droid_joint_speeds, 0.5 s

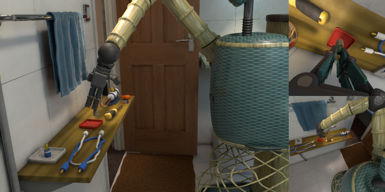R joints 144 2 38 105 -59 -42 77, 741 69 100, 37 -4 -93, 9 100 -1, 11. Torso joints 406. Base. Camera 573 1246 457, -5 -96 -27, -100 6 -4

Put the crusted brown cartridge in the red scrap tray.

[-0.01, -0.08, -0.04, -0.06, 0.05, 0.01, 0.08, 1.00, 0.001, 0.000, 0.000, 0.000]
